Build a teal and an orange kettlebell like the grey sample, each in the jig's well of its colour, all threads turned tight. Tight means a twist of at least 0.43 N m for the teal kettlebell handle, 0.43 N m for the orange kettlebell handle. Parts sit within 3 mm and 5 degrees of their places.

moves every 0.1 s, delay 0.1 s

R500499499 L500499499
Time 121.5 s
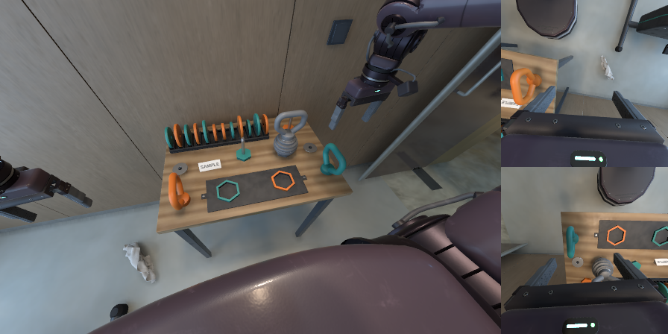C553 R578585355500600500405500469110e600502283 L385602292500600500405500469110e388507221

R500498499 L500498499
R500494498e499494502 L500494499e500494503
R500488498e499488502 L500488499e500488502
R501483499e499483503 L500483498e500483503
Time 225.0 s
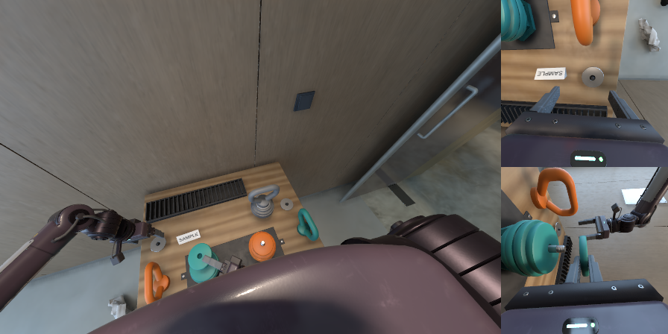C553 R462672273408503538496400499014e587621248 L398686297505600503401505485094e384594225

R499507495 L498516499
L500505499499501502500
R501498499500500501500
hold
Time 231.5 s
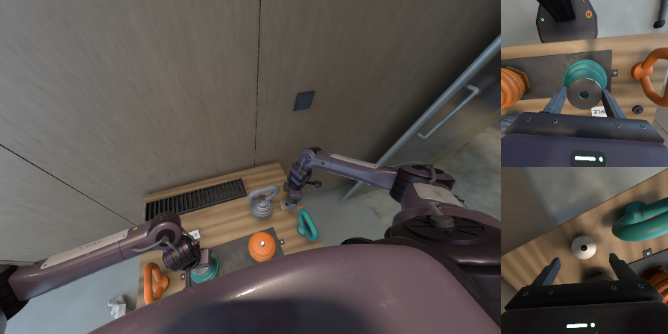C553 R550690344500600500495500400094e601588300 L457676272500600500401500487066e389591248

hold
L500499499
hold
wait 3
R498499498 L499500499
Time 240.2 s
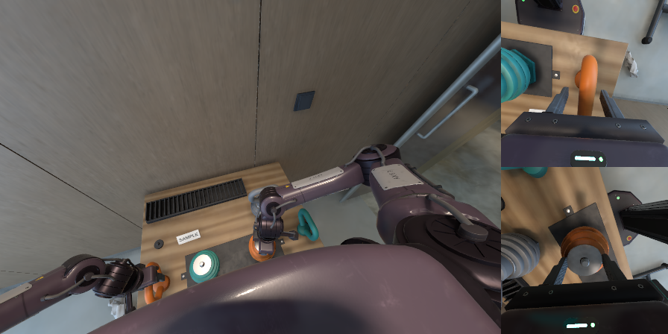C553 R515683291497600500495500400066e583586315 L413688259500600500407500464060e374570215

hold
hold
hold
R500497499 L501497499500501500460
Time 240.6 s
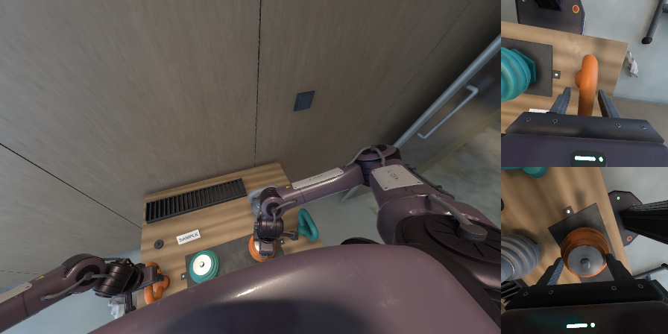C553 R515683291497600500495500400082e583586314 L413688260500600500407500464031e374570215

R500489499 L501489499500504500469
R501481499500499500478 L503478500500509500500
R503479499500495500500 L504471501501514501500
R506480500500491500500 L506472501501517501500
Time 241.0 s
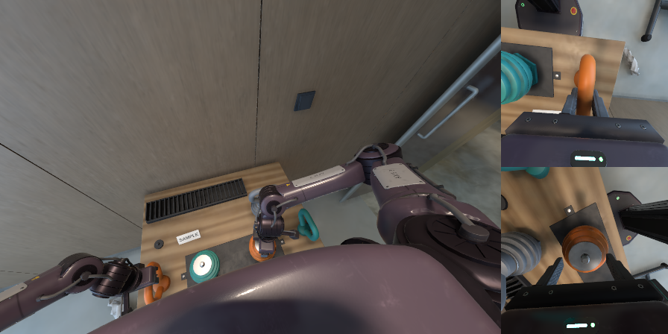C553 R515676291498600500499500400082e584584315 L414681259500600500403500477025e374567213

R508481501500489500500 L508470502500518500500
R510481502500488500500 L510471505500518500500
R512482504500487500500 L511475506501519500500
R513484505500487500500 L512478505501519500500
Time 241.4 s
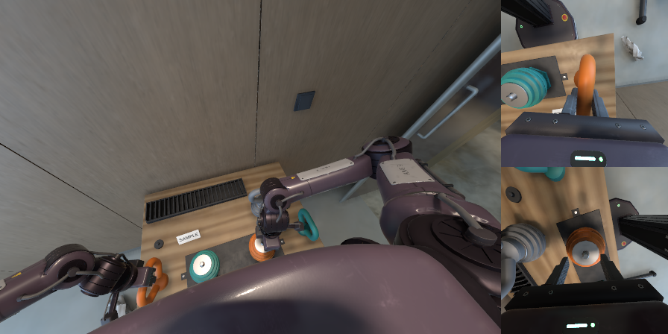C553 R518669292498600499514500401060e588578316 L417672261500600500400500501025e373565213

R515485505500487500500e512484498 L513479505500518500500
R516486504500487500500 L514480506500518501500
R516487505500487500500 L514480507501519501500
R516488506500488500500 L515481507501519500500
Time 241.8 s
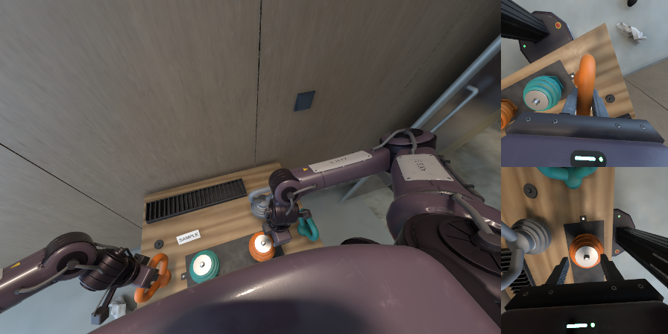C553 R524662295498600499534500406060e595572314 L422665264500600501405499530025e373566217

R517488505500488500500 L516483507501518500500
R517489505501487500500 L515484507501518500500
R517491505500487500500 L515484507501518500500
R517492506500487500500 L515485507500518500500e501501520
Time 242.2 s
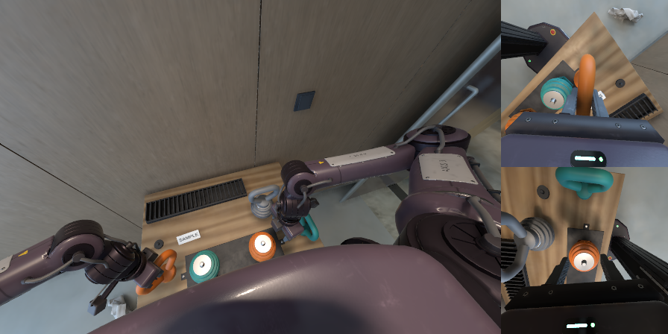C553 R532657298498600498554500416060e603567309 L429658267500600502419499559025e373567223

R517492506500487500500 L514486506500519500500e503500521
R517494505500487499500 L513487506501519500500e503500519
R516495505501487499500 L514488506501518500500e503497520
R516496505501488500500 L514489506501518500500e504491524
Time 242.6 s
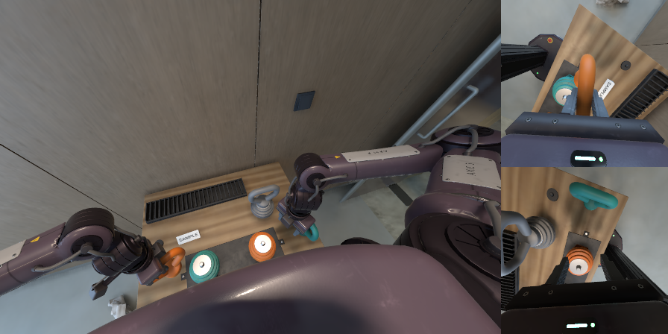C553 R538653300499600499570500429060e609563303 L434654270501600502439499580025e374567231

R516497505500488500500 L514489506501518500500e505486526
R516498504500487500500 L513490505500518500500e506485526
R515499505500487500500 L513490506500519500500
R515500505500487500500 L513491506500519501500e506486526
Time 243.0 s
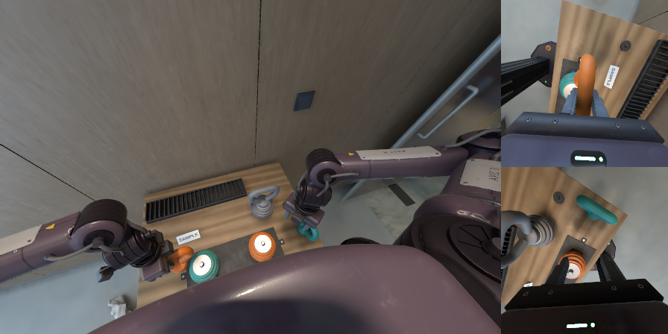C553 R544653303499600498581500442060e615561297 L439652273501600502461499592025e376562242

R514500505501487500500 L515491505501518500500
R513501504501487500500 L515490505501518500500
R513502504500488500500 L516491504500518500500e511485525
R513503504500488500500 L516492506500518500500
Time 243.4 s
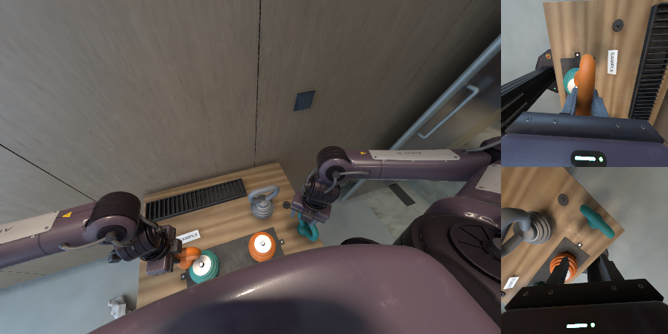C553 R551653306500600499592500461060e618559292 L446650276501600501493499600025e380557253

R513503504501487500500 L517492506500518501500e513488526
R512504504501487500500 L519492505501518501500e517485527
R512505503500487500500 L521492505501519500500e518485526
R511505503500487500500 L522493505500519500500
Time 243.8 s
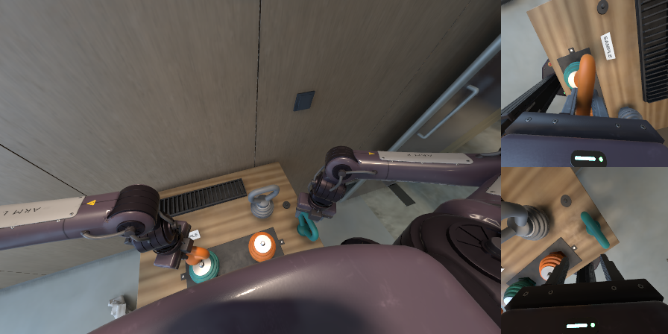C553 R556656308500600499598500480060e621558287 L455649279501600501522498598025e387553265

R511505503501487500500 L524493505500518500500
R511506503501488500500 L527492506500518500500
R510507503500488500500 L530492506501518500500
R510508503500487500500e500499501 L533493506501518500500e533491527
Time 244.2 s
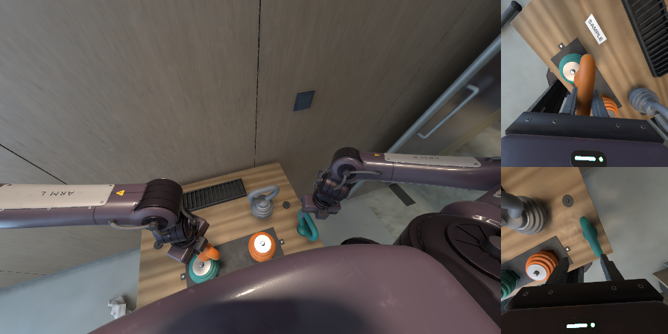C553 R560658310500600500600500497060e622557284 L465647282501600501545499589025e398552276

R509509503501487500500e501499499 L537493505500519500500e540485528
R509510503501487500500e501500500 L539493506500518500500e542489525
R508513501500488500500e499502501 L542494506500518500500e543496522
R506515502501489500500e499503502 L544495506501518500500e544499519
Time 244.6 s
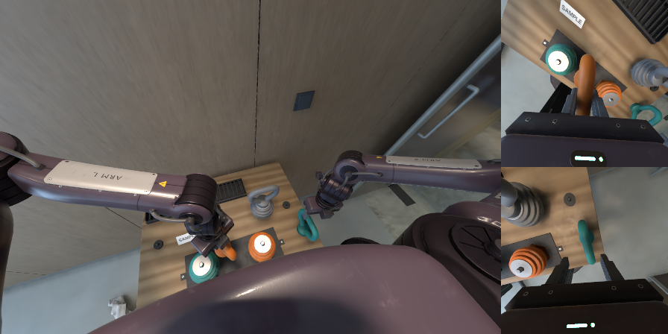C553 R564663311500600500598500517060e622557283 L481647285500600500569500573025e417549287

R504515501501491500500 L546497506501519499500e546498515
R502513500500493500500 L546499506500519499500
R500507498 L545503506500518500500
L541507506501517500500
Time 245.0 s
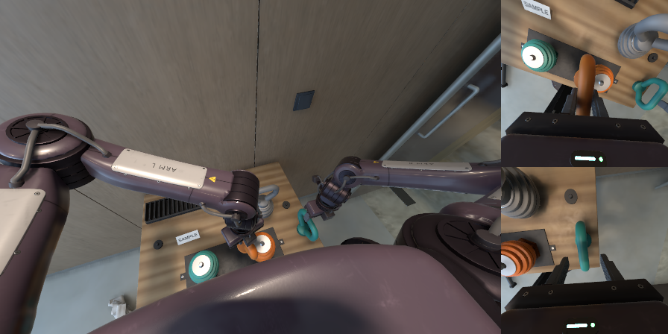C553 R566670312500600500595500530060e621559284 L504649288500600500589500546025e437549293

L530510504501515500500e531510503
L518510502500511500500e520511501
L506504500500506500500
L500498499
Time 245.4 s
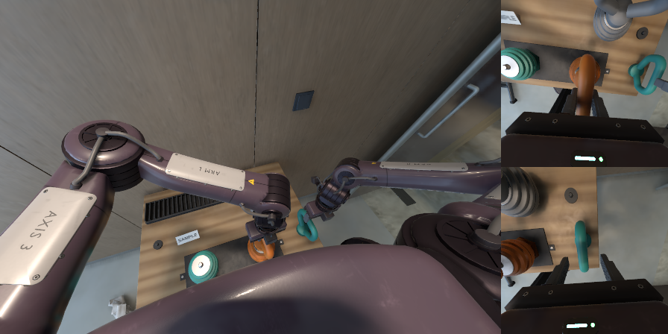C553 R565670312500600500596500530060e620559284 L514654290500600500595500530025e447554293

L498495499
hold
R500499499
hold
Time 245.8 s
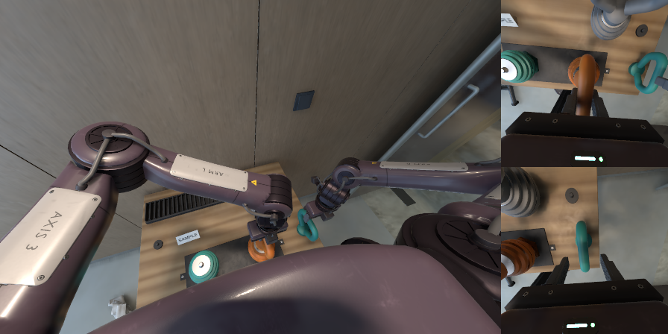C553 R565670312500600500596500530060e621559284 L514654290500600500595500530025e448554293

hold
hold
hold
hold
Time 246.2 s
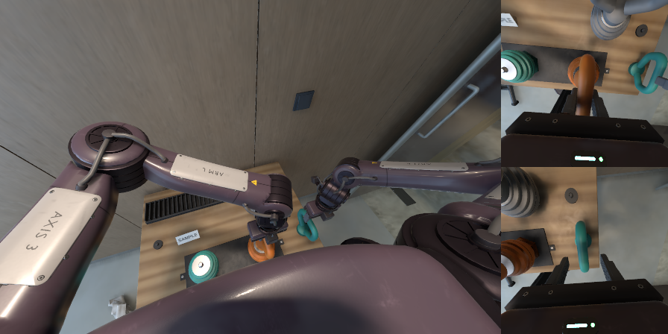C553 R565670312500600500596500530060e621559284 L514654290500600500595500530025e447554293

R499499498 L498495498
R498498497 L497495497
hold
hold
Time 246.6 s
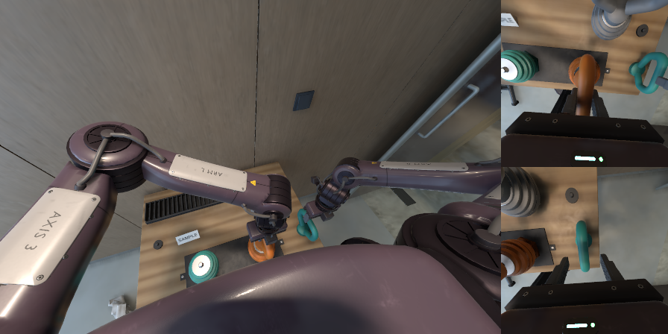C553 R565669312500600500596500530060e621559285 L513654290500600500595500530025e447554293

hold
L499496499
L499498498499500500500
R499499498 L498500498
L498500498
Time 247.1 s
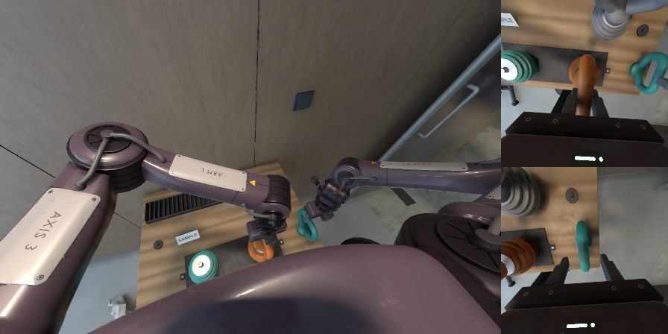C553 R565669312500600500596500530060e621559285 L513655290500600499595501530025e447555293

L499500498
L499500498
L499501497
L499495498
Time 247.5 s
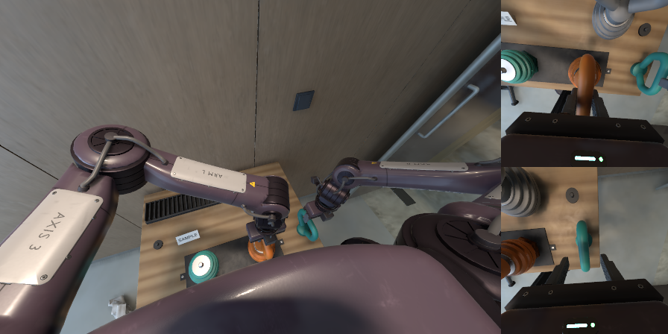C553 R565670312500600500596500530060e621559285 L513657290500600499595500530025e447555294

hold
hold
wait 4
L499493498
L499492497
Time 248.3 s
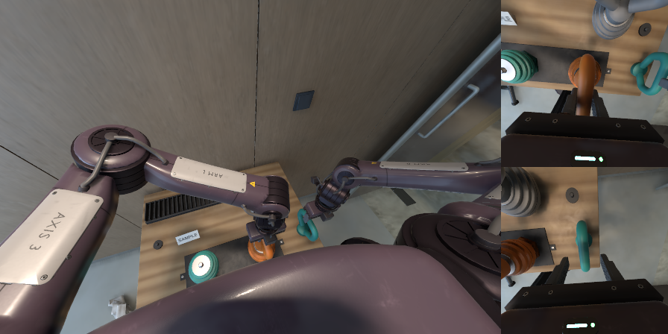C553 R565669312500600500596500530060e621559284 L513657290500600499595500530025e447555293

L499491496499500501500
L499495498500500500500
L499495497500500500500
hold
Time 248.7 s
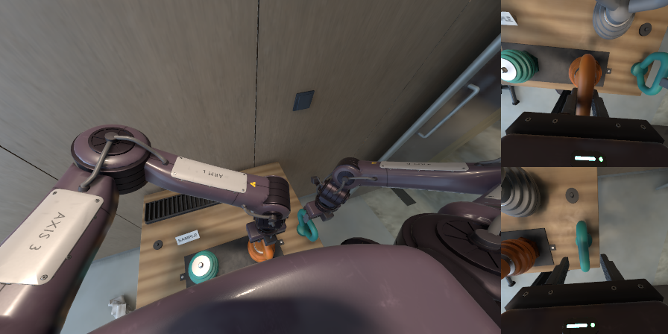C553 R565669312500600500596500530060e621559284 L513657290499600499595501530025e447555293

hold
hold
hold
L500495497499500500500
